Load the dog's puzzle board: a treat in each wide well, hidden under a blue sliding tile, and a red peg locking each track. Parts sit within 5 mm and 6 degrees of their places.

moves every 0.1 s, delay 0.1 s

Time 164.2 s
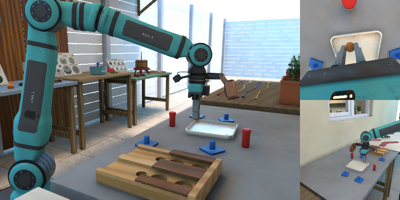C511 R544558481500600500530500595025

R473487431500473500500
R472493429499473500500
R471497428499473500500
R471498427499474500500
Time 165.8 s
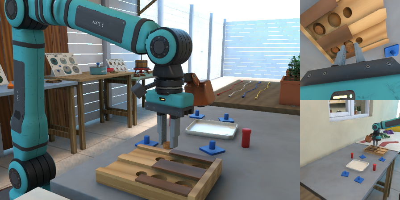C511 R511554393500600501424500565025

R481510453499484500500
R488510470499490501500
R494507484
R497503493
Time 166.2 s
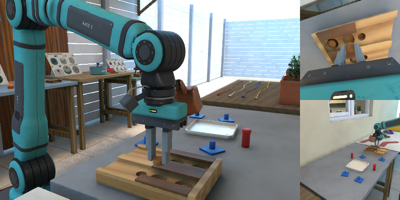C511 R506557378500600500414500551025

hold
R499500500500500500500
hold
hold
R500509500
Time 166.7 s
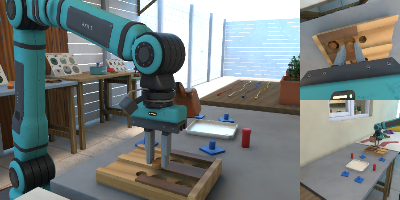C511 R505557377500600500414500550025

R500518500
R500524500
R499522500
R499515501
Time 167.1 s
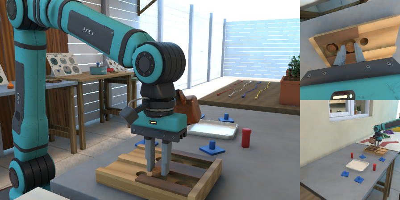C511 R505563377500600500414500550025

hold
hold
hold
hold
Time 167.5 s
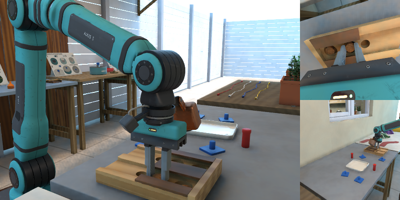C511 R505566377500600500414500550025

hold
hold
R499499500500500500505
hold
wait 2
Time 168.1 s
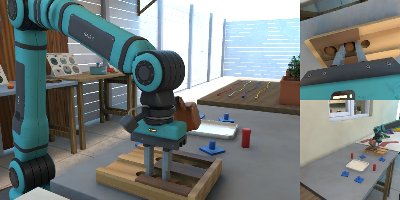C511 R505566377500600500414500550030

R500493500
R500482500
R510474495
R527472486
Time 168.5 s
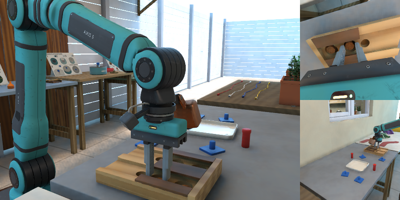C511 R506563377500600500414500550030

R538479479
R538490479
R528497485
R516500492
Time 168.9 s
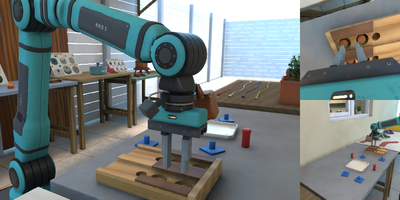C511 R516558371499600500414499550030

hold
R502499499
hold
hold
R499499500500500500470
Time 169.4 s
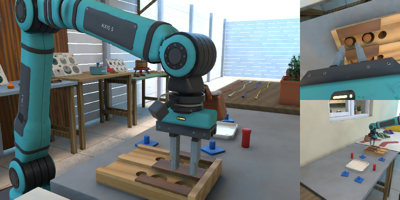C511 R519558370500600500414500550030

hold
hold
hold
R499500500
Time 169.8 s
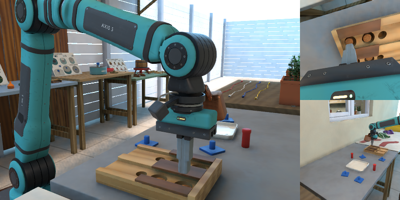C511 R519558370500600500414500550000

R500507500
R500516500
R500522500
R499523500
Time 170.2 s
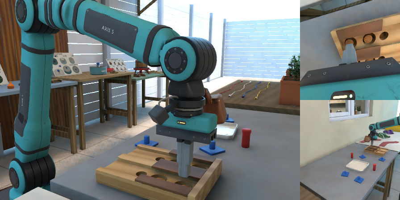C511 R519561370500600500414500550000

R499517500
R499512500
R499506501
R499503501
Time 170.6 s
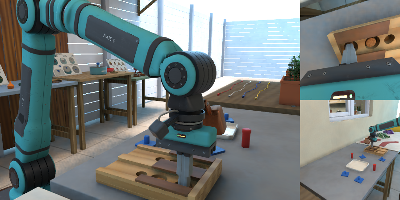C511 R519567370499600500414499550000

R498501501
R496501501
R496501502
R495501502
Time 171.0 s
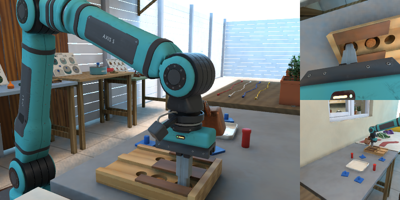C511 R518567370500600500414500550000

hold
hold
R498501501500500500500
hold
hold
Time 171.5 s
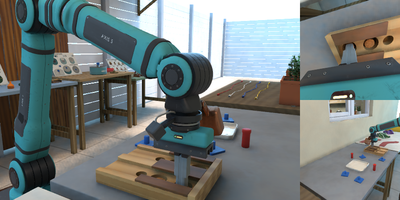C511 R518567370500600500414500550000

R499488501
R500477502
R503468506
R505469511
R505478510
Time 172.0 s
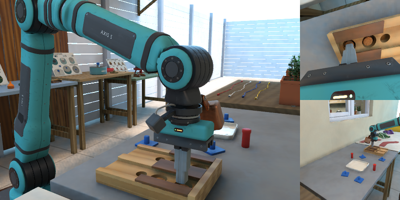C511 R518562370500600500414500550000

R503488507
hold
hold
hold
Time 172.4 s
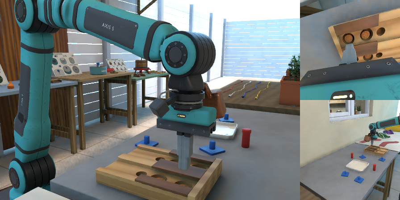C511 R519557373500600500414500550000

hold
hold
R500498501
hold
R500499501
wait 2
R502492507500501500540
R506486515500503500540
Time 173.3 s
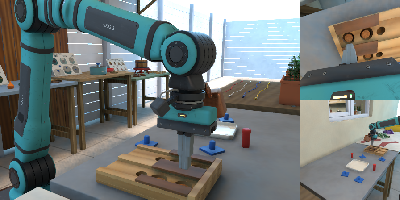C511 R520557373500600500414500550000

R515484533500508500538
R523486549500512500500
R529492561500516500500
R532497567500517500500
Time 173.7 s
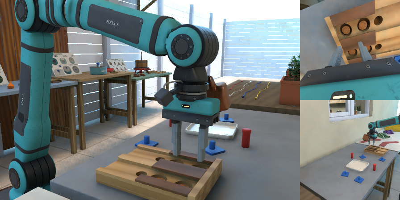C511 R523553381500600500417500556046

R533500569500518499500
R534502570500518499500
R534502571500518499500
R534503571501518499500
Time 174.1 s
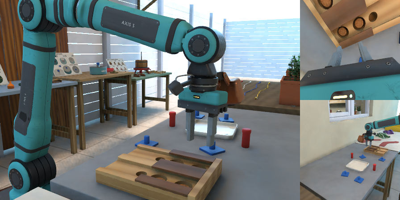C511 R534553401500600499429500570046

R533505570501517499500
R531508566501516500500
R525511553501513500500
R518513538501509500500
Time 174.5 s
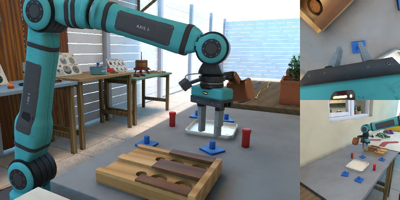C511 R544555423500600500443500582046

R509510521
R504505511500502499500
R500501504500501499500
hold
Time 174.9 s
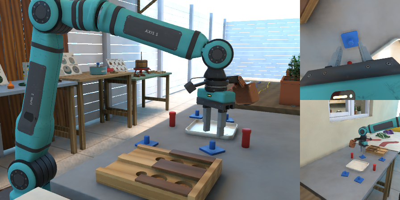C511 R549558432499600500450500587046

R499499500
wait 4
R498498499
hold
hold
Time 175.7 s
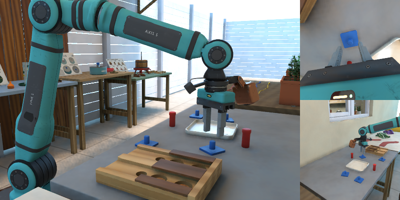C511 R549559433500600500450500587046

hold
hold
R499510500
R498521500
R498527500
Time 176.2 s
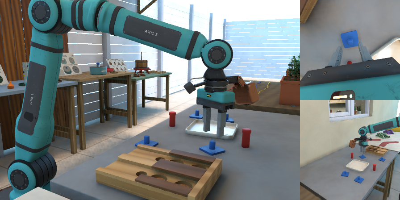C511 R549559432500600500450500587046

R499525500
R499516500
R499509500
hold
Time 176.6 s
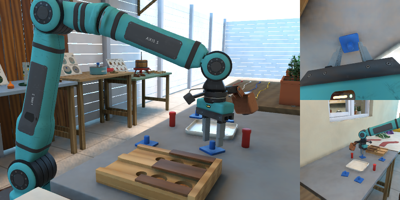C511 R549567432500600500450500587046

hold
hold
hold
R499498500500501500463
hold
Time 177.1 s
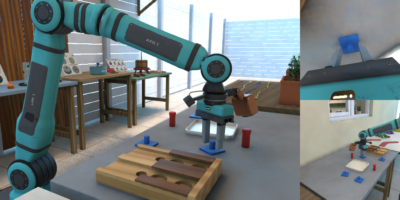C511 R549568432500600500450500587046

hold
hold
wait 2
R498493499500499500500
R497483499500498500500
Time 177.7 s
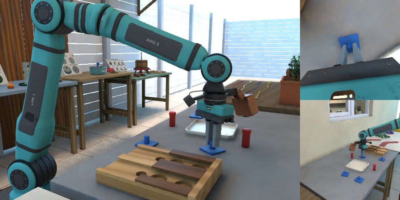C511 R549568432500600500451500587016

R487472495500496500500
R472462489500492500500
R453462482500489500500
R439470476500488500500
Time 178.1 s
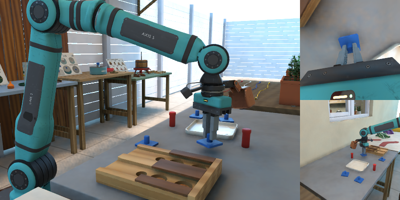C511 R545560430500600500446500584016

R431482473500487500500
R427491471500487500500
R425496470500487500500
R424498470500487500500
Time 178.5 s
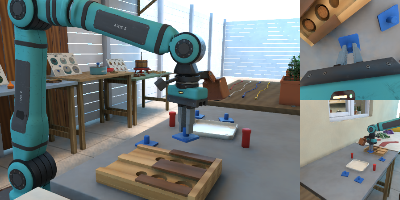C511 R524554422501600500435500576016

R424499470500487501500
R424499470499486501500
R424499470499486501500
R424499470499487501500
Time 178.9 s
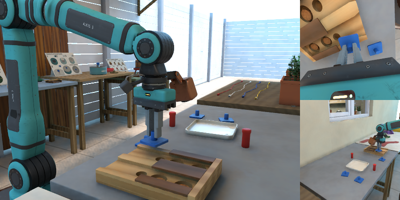C511 R501554413501600500425500566016

R424501470500487501500
R426504471500487501500
R435507474500489501500
R450510481499492501500
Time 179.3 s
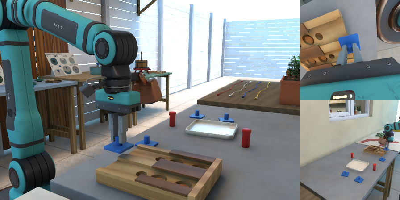C511 R478555404501600501416500554016

R467510488499495501500
R482508494
R492504497
hold
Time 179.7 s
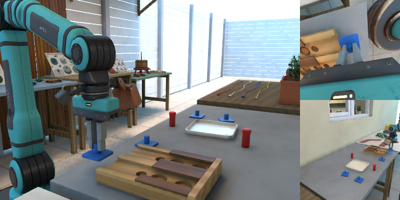C511 R468558400500600500413500550016

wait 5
R500499501
hold
hold
R505504498
R511509495
R520510490
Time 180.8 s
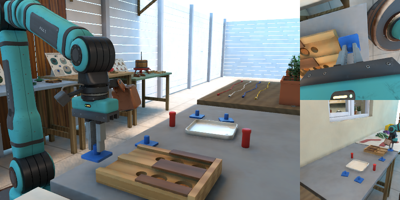C511 R468558399500600500413500550016

R527507485
R536504480
R544502474
R551501470
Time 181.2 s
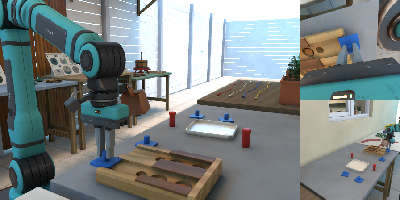C511 R475561395500600500413500550016

R556500468
R558500467
R559500467
R558500467
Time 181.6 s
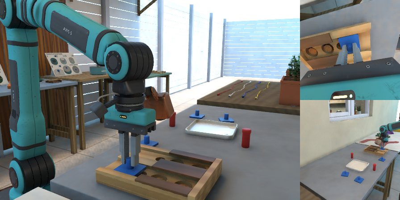C511 R492561386499600500413499550016

R556500467
R550500471
R543500475
R532500482
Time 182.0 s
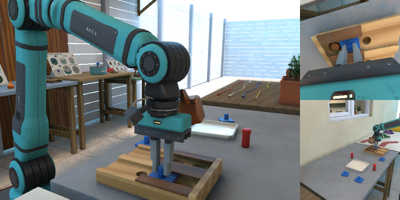C511 R509561375500600500413500550016

R522500488
R512500493
hold
hold
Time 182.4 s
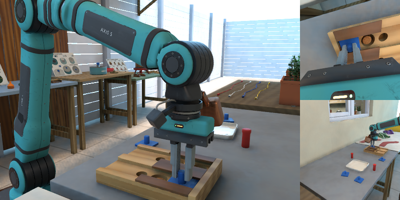C511 R518562370500600500413500550016

hold
R500500500500499499528
hold
hold
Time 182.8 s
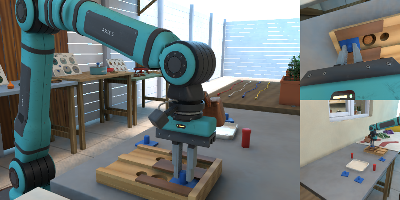C511 R519561370500600500413500550020

hold
R498496501
R498488501
R497478505
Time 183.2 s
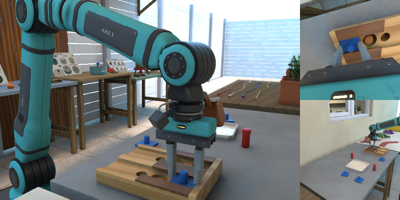C511 R519562370500600500413500549044

R493473523500501500500
R487473544
R483481562500502500500
R480489572
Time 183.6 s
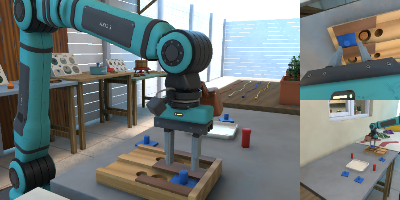C511 R517555375500600500413500549044

R479496576500502500500
R478499578
R478501578500502500500
R478501578
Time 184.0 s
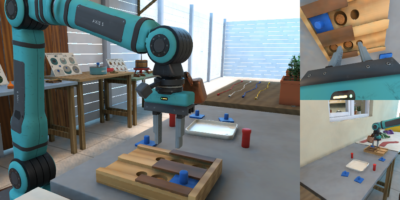C511 R511553397500600500414500551044

R478502578501502500500
R477502578
R478505577501502500500
R479507573
